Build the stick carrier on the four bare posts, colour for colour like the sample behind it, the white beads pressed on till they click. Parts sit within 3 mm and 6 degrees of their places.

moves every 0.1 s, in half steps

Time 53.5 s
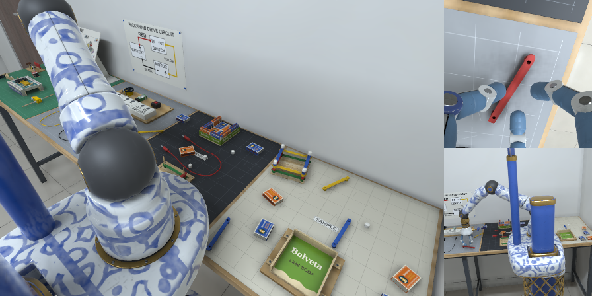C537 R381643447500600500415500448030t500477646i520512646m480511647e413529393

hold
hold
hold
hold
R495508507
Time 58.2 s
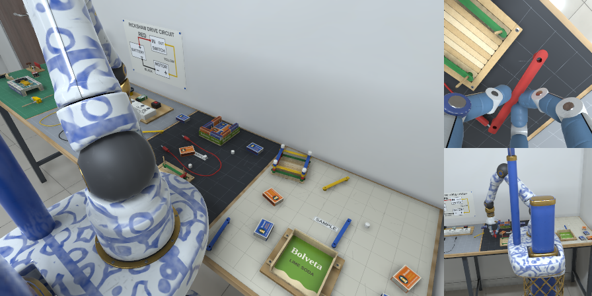C537 R429629423504600497414505551007t500484647i506506645m493506645e429501376

R560518468499528497500
R549526474499516497500
R528518486
R511506496
hold
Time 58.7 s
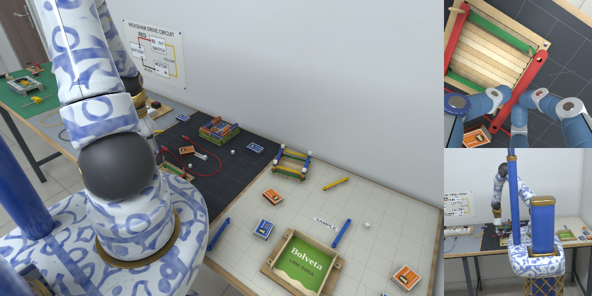C537 R439633417504600496422506562007t500484647i506506645m493506645e433501377

hold
R504504502500502500500
R508508501
R508510501498500499500
R508510501
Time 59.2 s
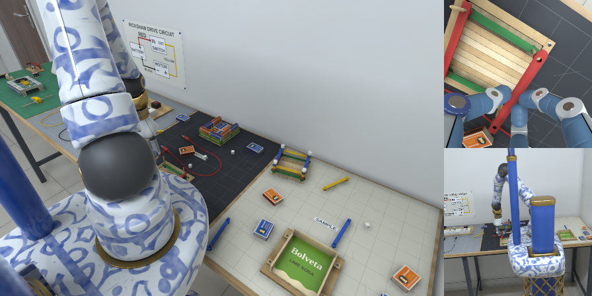C537 R440635417505600496422507562007t500484647i506506645m493506645e433502379

R504508502
R502506501
R500506500
R500508500
R500510500
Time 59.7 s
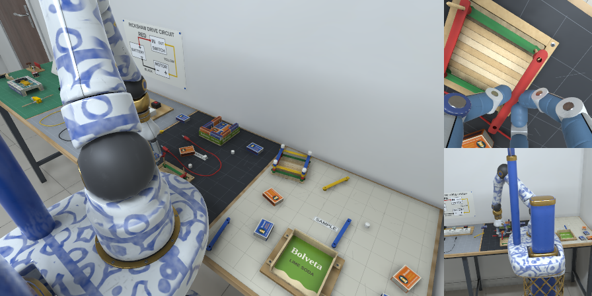C537 R441637418505600496422507562007t500484647i506506645m493506645e433504381

R501514498
R501520498
R501524498
R500526500e494518519
R500528500e494518519
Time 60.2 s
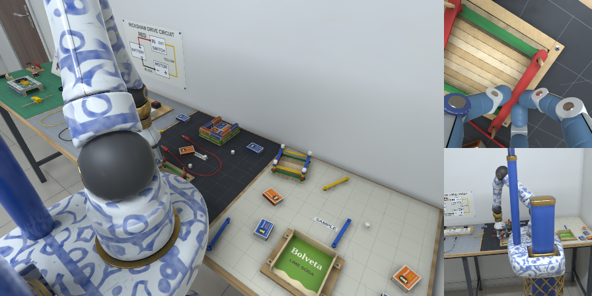C537 R441643417505600495422507562007t500484647i506506645m493506645e432507385

R500522500e499516517
R500516500e501510512
Re501506507
R500502500
hold
hold
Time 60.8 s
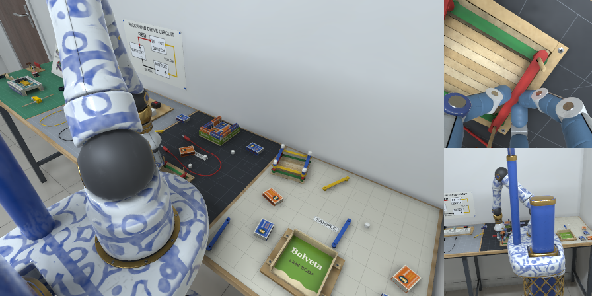C537 R441646418505600496422507562007t500484647i506506645m493506645e432509387

Rt500503499i499498499m501498500
Rt500501500i499500500m501500500
Rt500499500i501500500m499500500
Rt500498500i502501500m498501500
Rt500498500i502501500m497501500
Rt500497500i503501500m497502500
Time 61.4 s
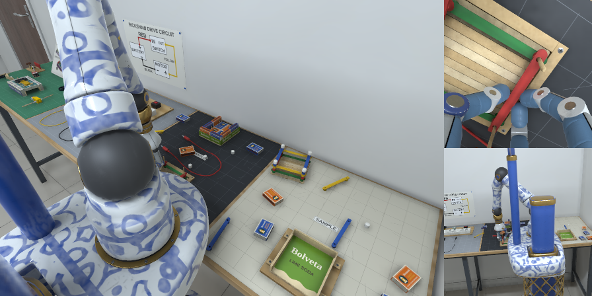C537 R441646418505600496422507562011t500481647i508507646m491507645e432509387

Rt500494499i510505500m491504500
Rt500496500i510504501m491504501
Rt500498500i509504501
Rm496502501
Rm498501501
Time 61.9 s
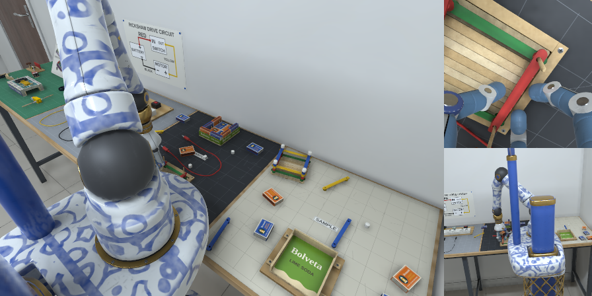C537 R441646418505600496422507562028t500477647i518512646m482511646e432509387

hold
Rm499500500
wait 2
R504468500
R513438499
R539424495500504500500
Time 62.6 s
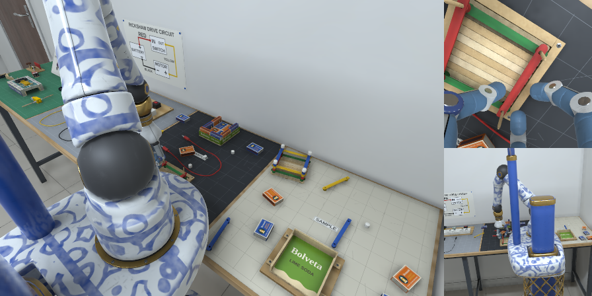C537 R443638417505600496422506563030t500477647i519512647m481512646e433505383

R564430493499506502500
R586452492501508503500e547468473
R601476490500508500500e546484490
R605492490501510498500
R605498490500510500500
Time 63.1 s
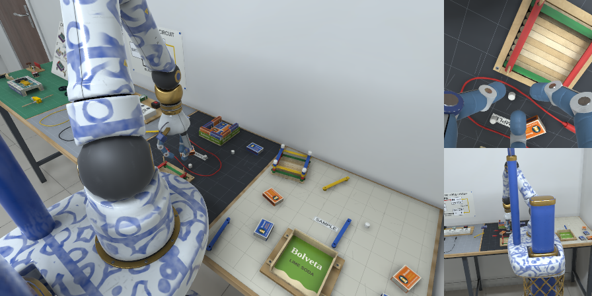C537 R467629415503600496428505569030t500477647i519512647m480512646e446498377

R608500489500508500500
R607500490501508498500
R607500490503510499500
R605500490502510501500
R607500490502508501500e554512511
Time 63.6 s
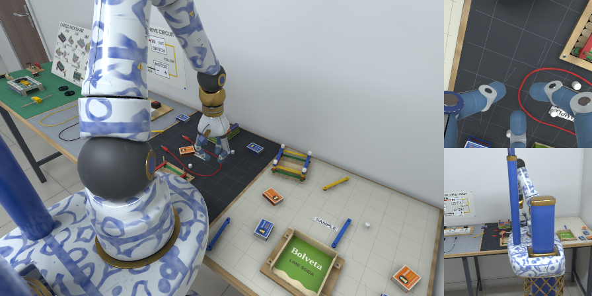C537 R496629412502600497433503574030t500477647i519512647m480512646e462499379

R605500490501508498500
R605500490501510498500
R607500490502510501500
R607500490502508501500
R608500489501508498500
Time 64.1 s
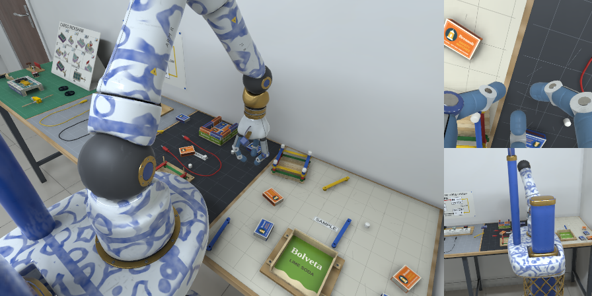C537 R524629409501600498439502579030t500477647i519512647m480512646e478504382

R607500490501510498500
R607500490502510501500e556532507
R605500490502508501500
R605500490503508499500
R607500490503510499500
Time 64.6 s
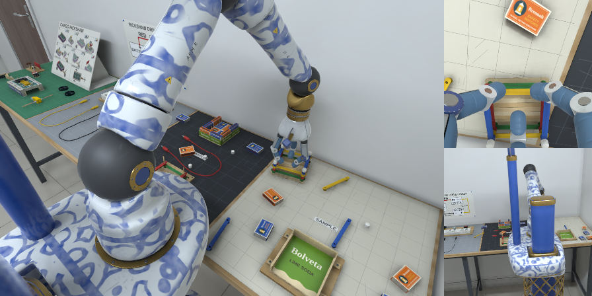C537 R553629406500600499446501584030t500477647i519512647m480512646e494512383

R607502490503510499500
R607504490503508499500
R605510490503508499500
R596528490502510501500
R585548492500510500500
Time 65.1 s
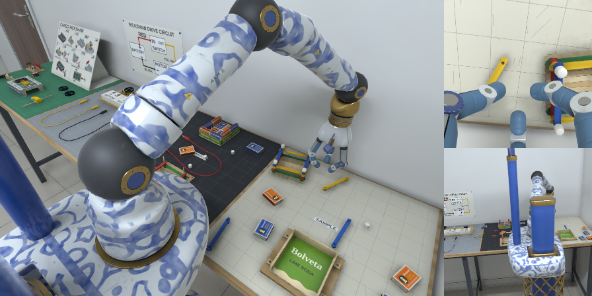C537 R578631404499600500453500588030t500477647i519512647m480512646e512528381

R557562495501506498500
R528562497e524554504
R509540500
hold
hold
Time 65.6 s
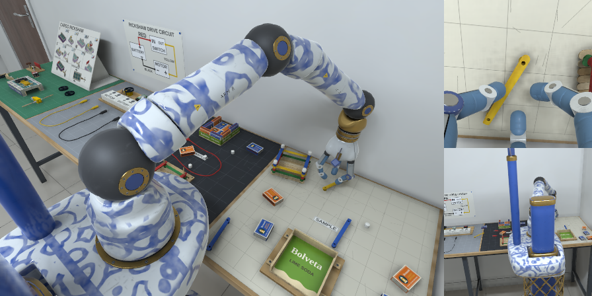C537 R586643403500600500455500589030t500477647i519512647m480512646e519540381

hold
hold
R510506502
R521512503
R523522503
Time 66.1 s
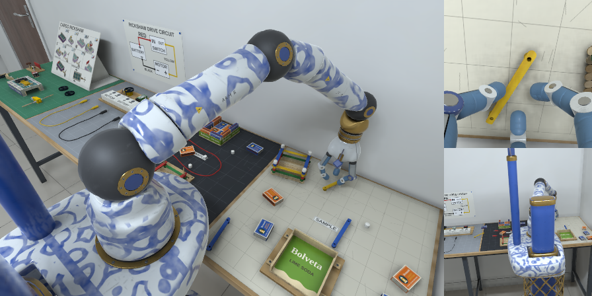C537 R589645403500600500455500589030t500477647i519512647m480512646e520543381

R514526502
R506526501
R503518499
R500508500
hold
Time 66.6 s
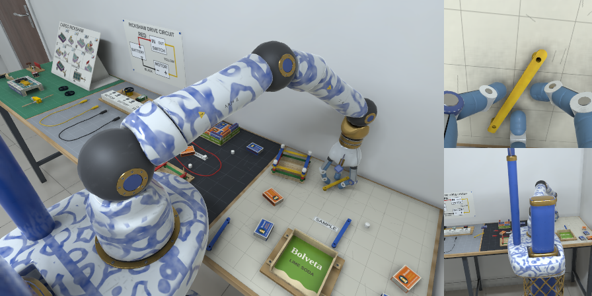C537 R590649403500600500455500589029t500477647i519512646m480511646e522548381

hold
R500504500t500505500i496497500m504498500
hold
Rt500505500m504498500
Rt500505500i496497500m504497500
Rt500505500i496497500m504497500
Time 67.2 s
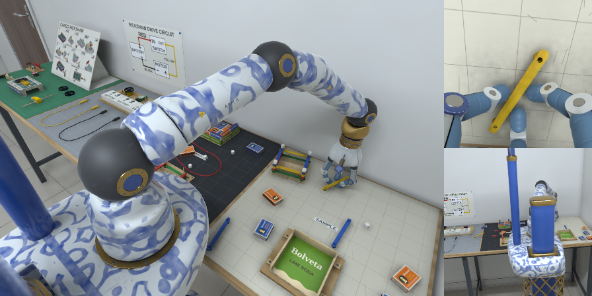C537 R590649403500600500455501589020t500482647i515509647m485509646e522548381

Rt500505500i496497500m504497500
Rt500501500i495497500m504497500
Ri500500499m505497500
hold
Rt500504499i497498499m502499499
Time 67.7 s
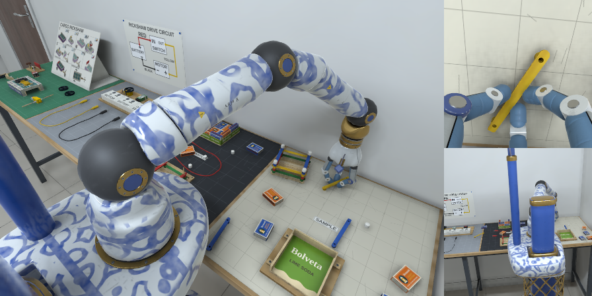C537 R590649403500600500455501589013t500483647i512507646m490506647e522548381

Rt500507497i492495497m505497497
hold
R497502503t500507497i495496498m504496497
R497496503i497496498
R497476501
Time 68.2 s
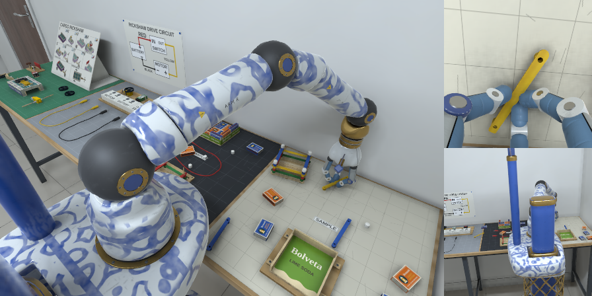C537 R590649403500600500455500589007t500484647i507506645m493506645e522548381

R496444500502502501500
R479424502500510500500
R454416506499518502500
R427430512497526501500
R407456513497528501500e427426527
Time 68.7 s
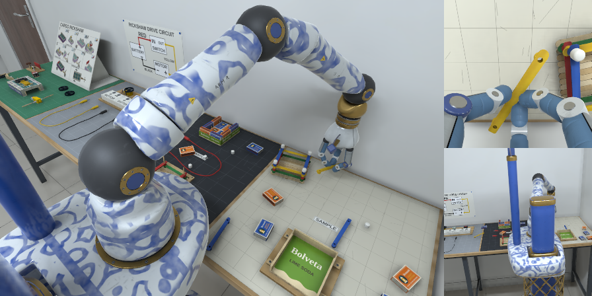C537 R581632405500600500466500594007t500484647i507506645m493506645e513531382

R392480516497528503500
R388492516497528503500
R389496514497528501500
R389498514497528501500
R389500514497528503500
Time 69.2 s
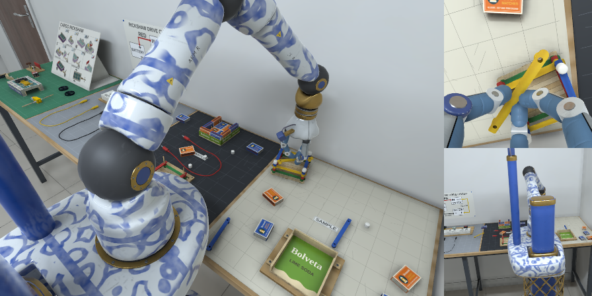C537 R555629409500600499488501599007t500484647i507506645m493506645e493516387

R388500516497528503500e426468513
R389500514497526501500e425472511
R389500514497526501500e427474507
R391500515499526502500e429478502
R392498518499528502500
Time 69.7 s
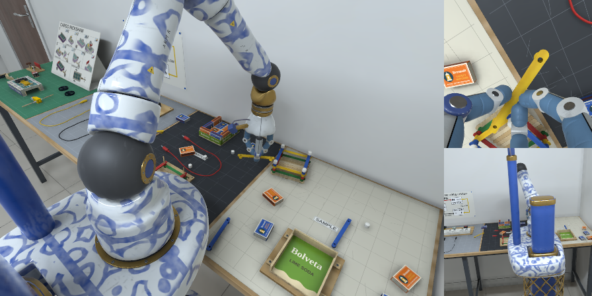C537 R523629413499600498515502599007t500484647i507506645m493506645e473508388

R391498515497528501500
R391500515497526501500
R391500515497526501500
R391500515497526501500
R392500516497526501500
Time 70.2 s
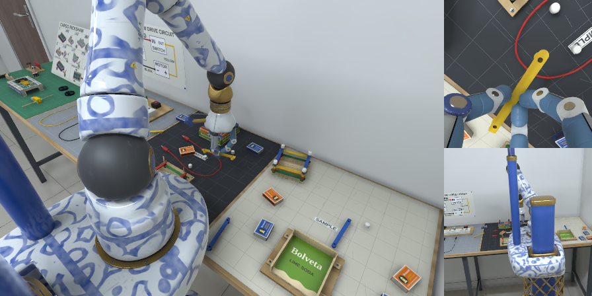C537 R494629418498600497539504592007t500484647i507506645m493506645e455504386

R390500517497528501500e428498490
R391500515497528501500e429500488
R391504515499528502500e431502487
R404512514499522502500
R423524512499514502500
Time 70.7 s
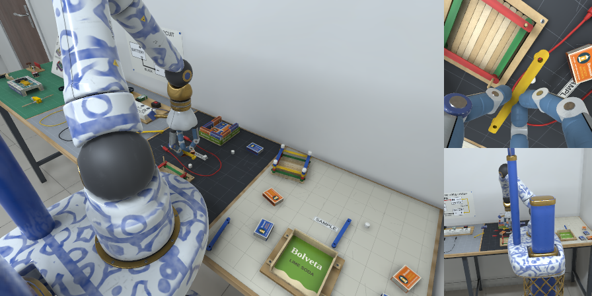C537 R465630422497600496560506580007t500484647i507506645m493506645e437504384

R451524507
R479514502500502500500
R496502500
hold
hold
hold
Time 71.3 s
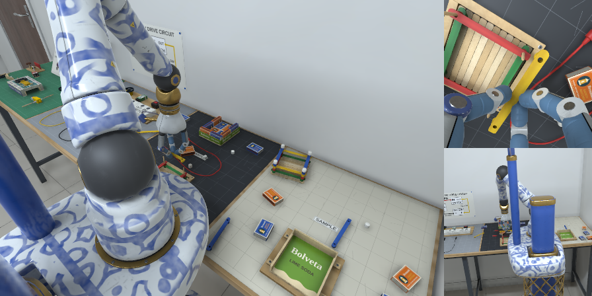C537 R459633423496600495562506578007t500484647i507506645m493506645e433506385

R501504492
R503508484
R504508482
R505508483
R503508488
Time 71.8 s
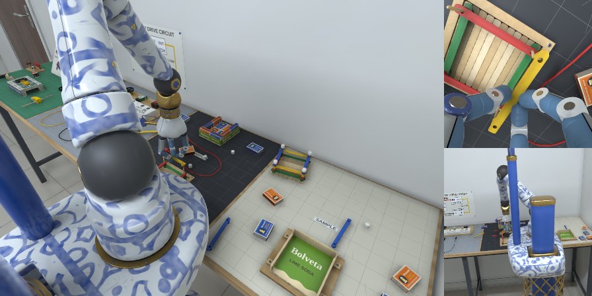C537 R459635419496600495562506578007t500484647i507506645m493506645e434506385

R502506496
R500506500
R500508500
R501510498
R500514500
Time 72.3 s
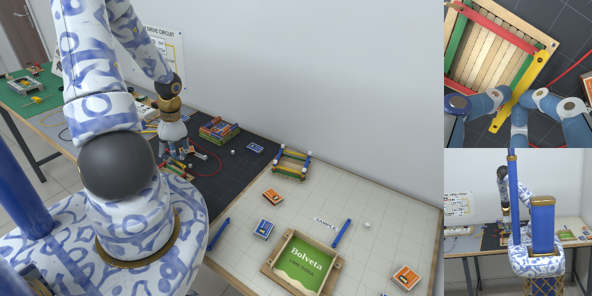C537 R459637419496600495562506578007t500484647i507506645m493506645e435507386

R500520500
R500526500499500502500
R501524498
R501518498
R500508500
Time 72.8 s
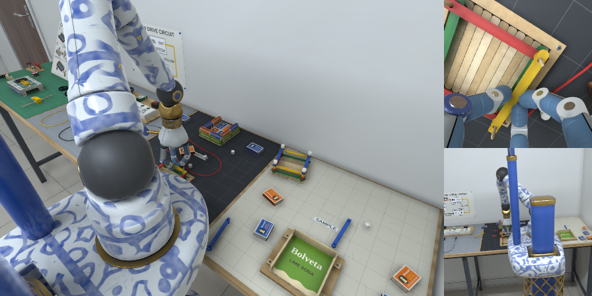C537 R459643419496600495562507578007t500484647i507506645m493506645e436510390

hold
hold
Rt500505498i498497499m502497499
Rt500502500i499499500m501499500
Rt500499500i501500500m499500500
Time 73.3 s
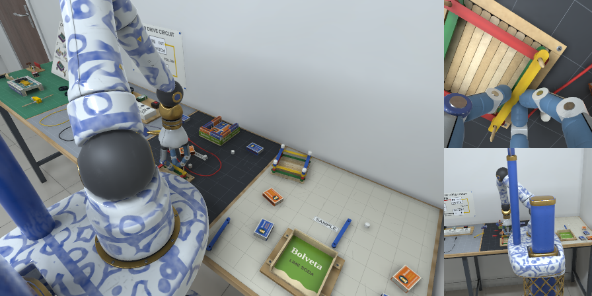C537 R459644419496600495562507578008t500483648i507506646m492506646e437511390

Rt500499500i501501500m499501500
Rt500498499i502501499m498501499
Rt500498500i503501500m497501500
Rt500495499i507503500m493503500
Rt500494500i510504501m491504501
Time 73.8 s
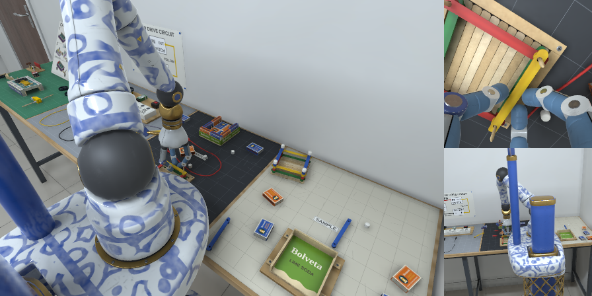C537 R459644419496600495562507578018t500479647i512508645m488508645e437511390

Rt500497500i509504501m492504501
Rt500499500m494502501
Ri503501501
hold
Ri501500500
Ri501500500
hold
R499496502
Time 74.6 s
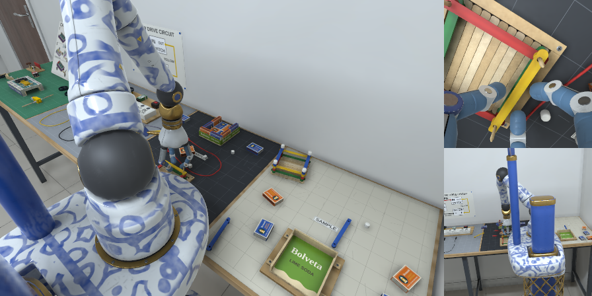C537 R459644419496600495562507578030t500477647i520512646m481511646e437511390

R498472505
R492446514500498500500
R478436534501490498500
R464442556503482499500e467490475
R454462574502476501500e467508494
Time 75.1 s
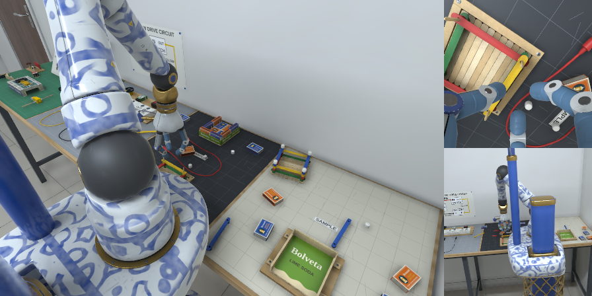C537 R455631426496600496557506582030t500477647i520512646m481511646e432506384

R450480583502472501500
R449494587503470499500
R447500586504472500500
R448502584504472500500
R448502584504472500500
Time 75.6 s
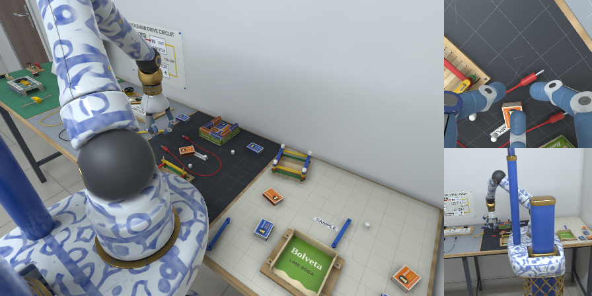C537 R442629448498600497534504594030t500477647i520512646m481511646e426515390

R449500587504472502500
R449500587504472502500e489554535
R449504585504470500500e490560537
R448514584504470500500e494568539
R453532577504472500500e501578542
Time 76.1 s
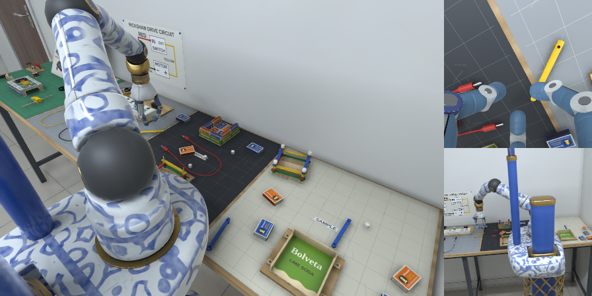C537 R428630471500600498508502600030t500477647i520512646m481511646e423530399

R462552566504474500500e505584539
R477562542504480502500e504572530
R488558521
R497536507502496501500
R499514502
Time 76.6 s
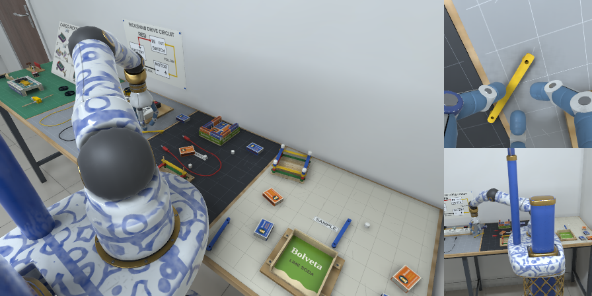C537 R422643481500600499493501600030t500477647i520512646m481511646e424547407

R502502501502500501500
R503500499
hold
hold
R509506500
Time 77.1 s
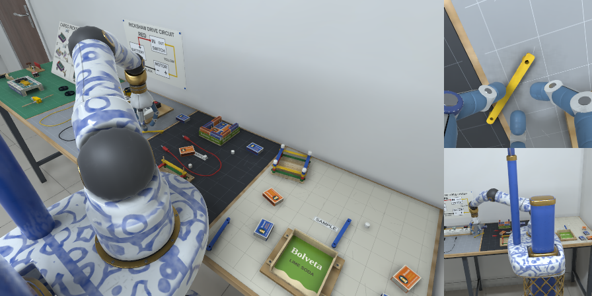C537 R422643481500600500493500600030t500477647i520512646m481511646e424547407

R518514499500498500500
R516522498
R510526498
R505524498
R503516499
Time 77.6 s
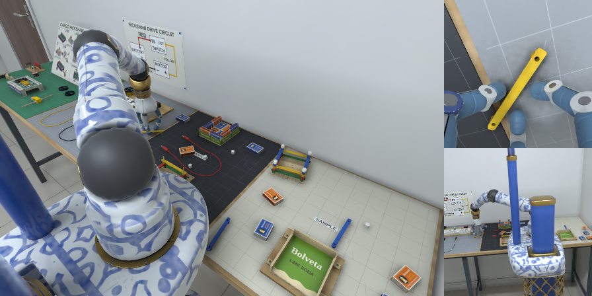C537 R425649480500600500492500600030t500477647i520512646m481511646e425549408

R500508500
hold
hold
Rt500505500i496498500m504498500
hold
Rt500505500
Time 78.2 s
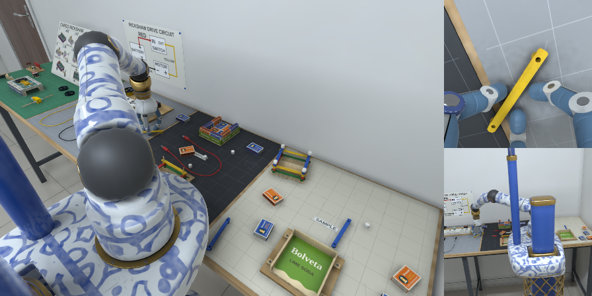C537 R425649480500600500492500600025t500479647i518510646m483510646e426550408

Rt500505500i496498500m504498500
Rt500505500i496498500m504498500
Rt500505500i496498500m504498500
Rt500505500i496497500m504498500
Rt500501500i496497500m504497500
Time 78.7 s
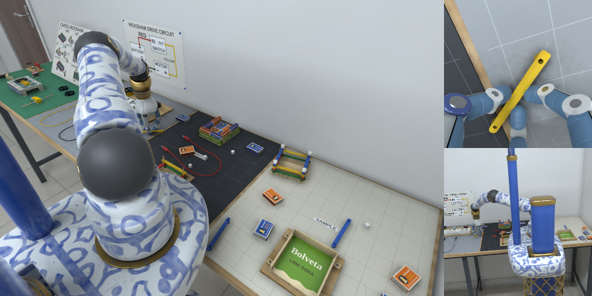C537 R425649480500600500492500600015t500484647i513508647m488508647e426550408

Ri496497500m499500500
Rt500503499i499499499m501498499
Rt500507497i496497497m505496497
Rt500508497i496497497m506496497
R499502502
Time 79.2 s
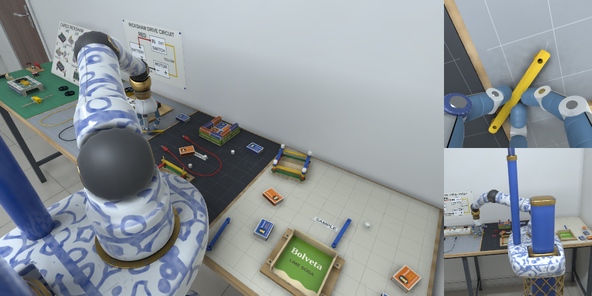C537 R425649480500600500492501600009t500484647i509507645m491506645e426550408

R499496502m502497499
R499476502i497496498m502497498
R500444500
R501418498
R500406500
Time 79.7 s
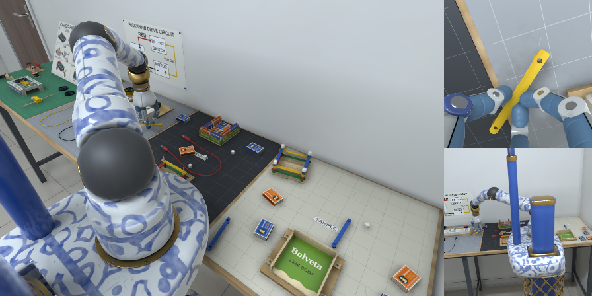C537 R425639480500600500492500600007t500485647i507507645m493507644e426543406

R500424500
R500460500
hold
hold
hold
